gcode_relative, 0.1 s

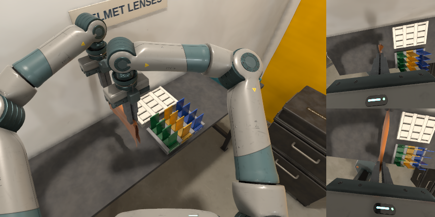R 499 -5 283, 0 0 -100, 39 -92 0, 8. L 660 64 282, -1 0 -100, 39 -92 -1, 2. Base. Camera 67 7 829, 63 -18 -76, -26 -97 1

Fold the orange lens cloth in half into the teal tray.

T1 G91 G1 X0.5 Y0.0 Z-0.2 A0.0 B0.0 C0.0 S4.3
T2 G91 G1 X0.5 Y0.0 Z-0.3 A0.0 B0.0 C0.0 S2.2
M100 (base) 13.4 -28.5 0.0
